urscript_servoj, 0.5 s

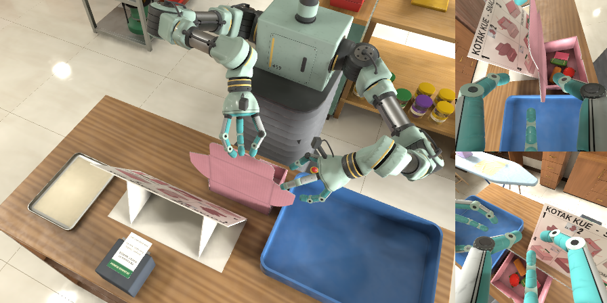R joints 117 20 -90 102 -125 74 -21, 571 63 342, 64 42 -64, 21 -90 -38, 36, tips 0 -26 147, 23 13 146, -23 13 147. L joints 73 50 -38 98 -110 104 -139, 542 209 262, 27 -68 -69, -90 -44 7, 81, tips 0 49 147, 42 -24 147, -42 -24 146. Torso joints 283. Base. Camera 1029 279 1060, -50 -28 -82, -50 87 0
servoj([2.0420, 0.3422, -1.5776, 1.7878, -2.1884, 1.2832, -0.3700]) # right
rq_move(190) # right
set_thumb([0.000, -0.026, 0.147]) # right
set_index([0.023, 0.013, 0.146]) # right
set_middle([-0.023, 0.013, 0.147]) # right
servoj([1.2677, 0.8721, -0.6690, 1.7063, -1.9280, 1.8122, -2.4195]) # left
rq_move(109) # left
set_thumb([0.000, 0.049, 0.147]) # left
set_index([0.042, -0.024, 0.147]) # left
set_middle([-0.042, -0.024, 0.146]) # left
set_torso([0.283])
set_base([0.000, 0.000, 0.0000])

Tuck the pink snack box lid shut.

servoj([2.0247, 0.3682, -1.5959, 1.9643, -2.2986, 1.3190, -0.2163]) # right
rq_move(189) # right
set_thumb([0.000, -0.027, 0.147]) # right
set_middle([-0.023, 0.014, 0.147]) # right
servoj([1.2667, 0.8728, -0.6681, 1.7065, -1.9277, 1.8114, -2.4196]) # left
set_middle([-0.042, -0.024, 0.147]) # left
set_base([0.000, 0.000, -0.0004])
